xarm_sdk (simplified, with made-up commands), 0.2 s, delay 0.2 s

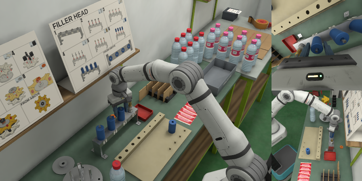R 401 -528 147, -1 0 -100, 94 33 0, 47. Base. Camera 589 449 1084, -21 -75 -63, -96 27 -1
arm.set_servo_cartesian([400.9, -528.0, 147.3, -179.7, -0.2, 109.1])
arm.set_gripper_position(362)
base.move(0.0, 0.0, 0.0)

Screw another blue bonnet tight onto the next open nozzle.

arm.set_servo_cartesian([400.7, -527.9, 147.7, -179.7, -0.2, 109.2])
arm.set_gripper_position(53)
base.move(0.1, 0.0, 0.0)
